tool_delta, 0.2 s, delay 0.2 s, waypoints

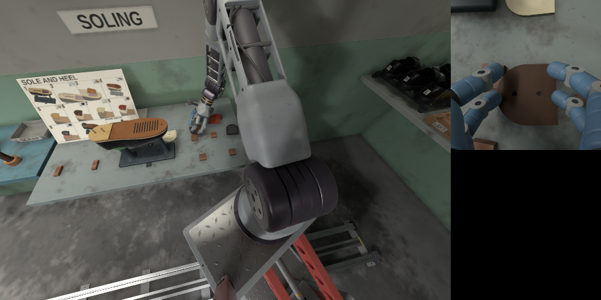R -167 610 562, -48 82 -31, -32 17 93, 46, tips 18 -31 146, 18 31 146, -18 38 147, -18 -37 147. Base. Camera 644, 0 83 56, 100 0 0

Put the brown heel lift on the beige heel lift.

R499501501500500500502t500498500i500501500m500492500r500507500 B500500500
